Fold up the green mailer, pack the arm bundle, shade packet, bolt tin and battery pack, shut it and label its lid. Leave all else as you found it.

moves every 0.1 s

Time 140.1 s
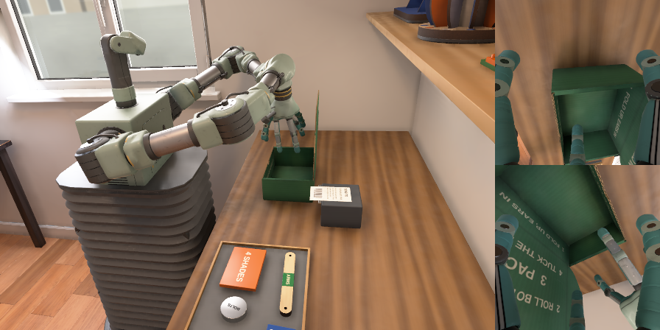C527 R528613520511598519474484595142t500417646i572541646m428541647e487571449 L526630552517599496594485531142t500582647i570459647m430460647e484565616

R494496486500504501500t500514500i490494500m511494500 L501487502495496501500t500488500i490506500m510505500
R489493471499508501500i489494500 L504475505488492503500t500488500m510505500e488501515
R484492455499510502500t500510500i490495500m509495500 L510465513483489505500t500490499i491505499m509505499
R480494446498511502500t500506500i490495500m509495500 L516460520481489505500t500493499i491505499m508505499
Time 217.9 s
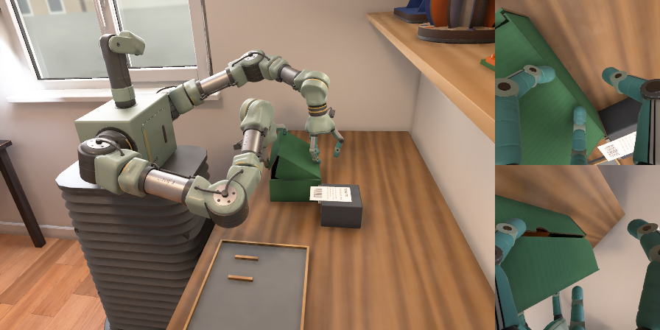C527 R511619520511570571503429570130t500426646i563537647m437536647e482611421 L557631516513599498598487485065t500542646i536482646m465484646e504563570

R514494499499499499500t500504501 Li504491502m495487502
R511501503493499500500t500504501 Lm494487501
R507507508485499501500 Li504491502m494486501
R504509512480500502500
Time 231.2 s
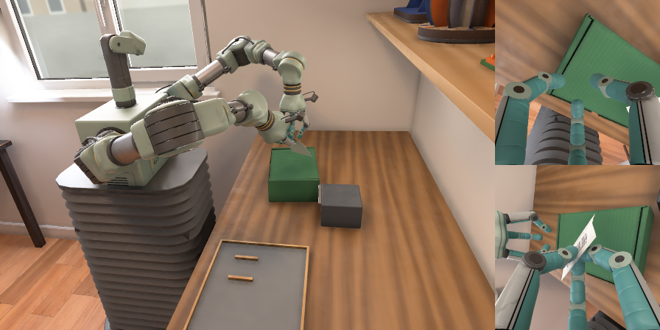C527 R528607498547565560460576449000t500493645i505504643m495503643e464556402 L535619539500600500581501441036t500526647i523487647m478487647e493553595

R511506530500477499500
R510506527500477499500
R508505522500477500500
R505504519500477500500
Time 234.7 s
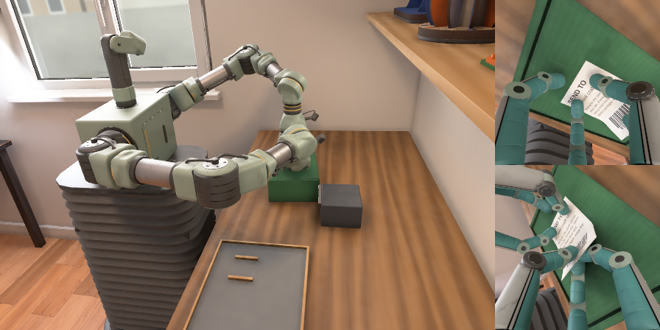C527 R531631505503564576498576436000t500493645i505504643m495503643e479591410 L534632527501600499581499442035t500525646i523487647m478487647e499560588

L499503500
L499496500
L498490496m499500500
L496489483
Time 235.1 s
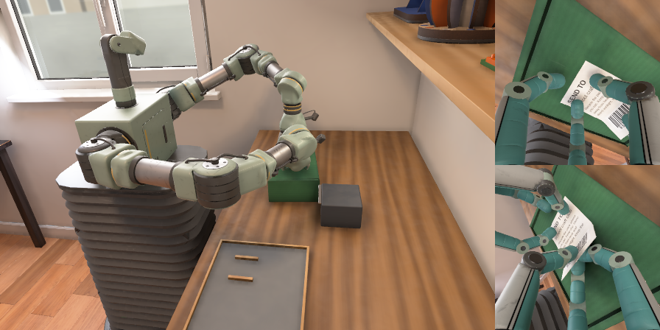C527 R531631505503564576497576436000t500493645i505504643m495503643e479591410 L534632527500600500581499441036t500526647i523487647m478487647e499560588

L495492471
L495501473
L497507484
L498509494
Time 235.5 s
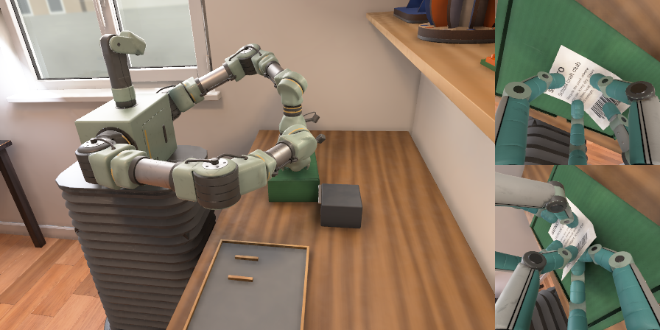C527 R531631505503564576498577436000t500493645i505504643m495503643e479591410 L533631519500600500581500441036t500526647i523487647m477487647e501559581

L499508499
hold
hold
hold
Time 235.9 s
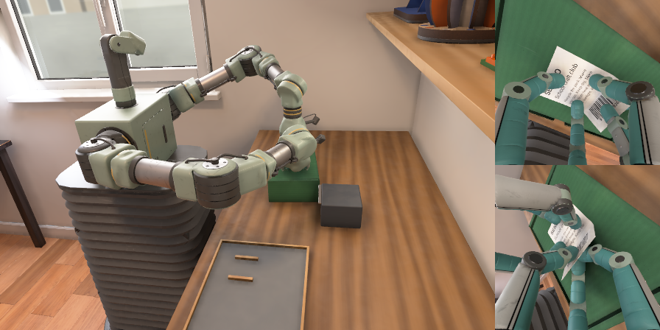C527 R531632505503565576498576435000t500493645i505504643m495504643e479591410 L533632518501600499581499442035t500525646i523487647m477487646e501560581

Rt500513492i486491490m514491490 L498504501t500502501
Rt500499500i499500500m501500500 Lm500501500
Rt500499500i501501500m499501500
Rt500498500i502501500m498501500
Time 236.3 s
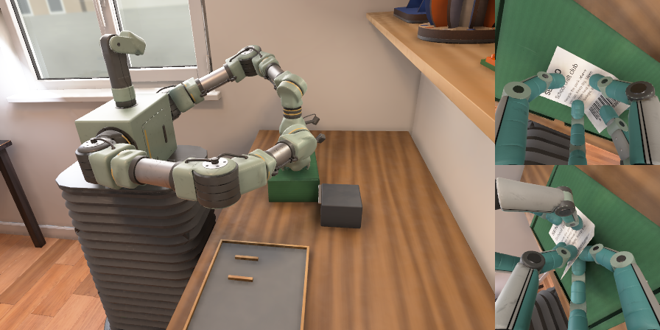C527 R531631505503565576498576436001t500491646i507506644m494505644e479590410 L533632518501600499581499441035t500525646i523487646m477487646e501560581

Rt500497499i502501499m497501499 Lt500503501
R498499499t500490500i507503500m492504500
Rt500487501i511505502m485507502
Rt500489501i512506503m481508503
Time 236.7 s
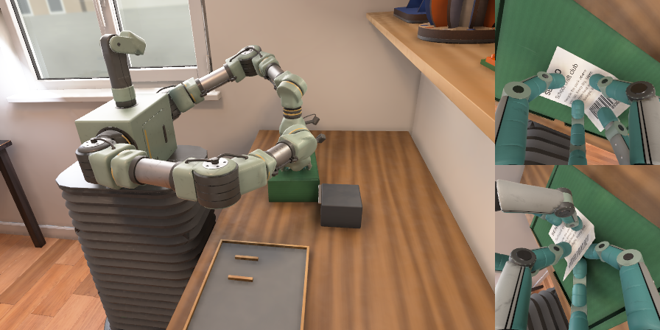C527 R532631505504564576498577436018t500481646i515510645m491510643e479591410 L533633518501600499581499441035t500525646i523487646m477487646e501560581

Ri512505503m480507504
Rt500497500i505502501m480506503
R497500498m483503503 Lt500504502i501501501
R496500494i499499500m484502502
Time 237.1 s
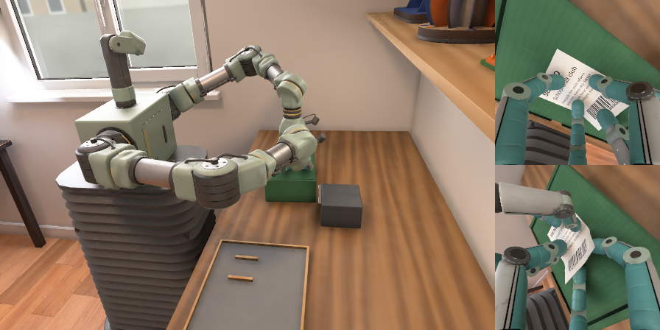C527 R532631504504564576498577436034t500476646i522512646m479515645e479590410 L533633518501600499581499441035t500524646i521486646m477487646e501560581

R495499487m485501503 Lt500505502i502502501
R495498478m490501502 Lt500505502
R495496469m497500501 L499500500t500505502i502502501
R495493459m504499500e483495476 L499493499t500505502
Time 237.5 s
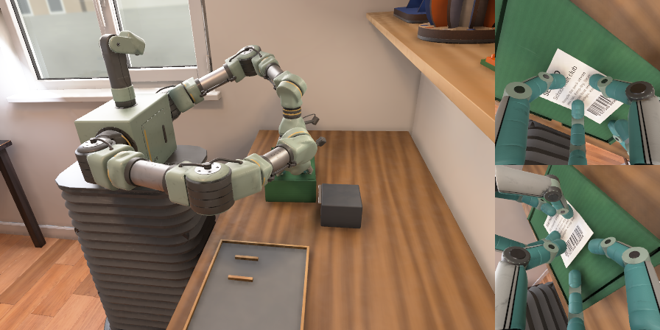C527 R530630496503564576498577436041t500476646i521512646m466515648e476591405 L532632518501600500581499441035t500526647i522488647m477487646e501560580

R493487453m511497499 L498489489i502501501e500493486
R490480451m512498499 L495490473i500499500
R486472453m509498499 L494495466t500498499
R483466454 L494504474t500497498
